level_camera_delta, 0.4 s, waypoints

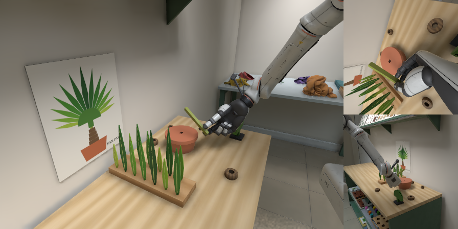R 140 388 741, -77 20 -60, -19 83 53, 11, tips 22 48 177, 34 80 178, 9 80 178, -14 61 79, -31 59 72. Base. Camera 1315, 0 40 91, 100 1 0

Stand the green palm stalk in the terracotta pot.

R482479503453525501489t501513496i499494498m499493498r500500500l501500500
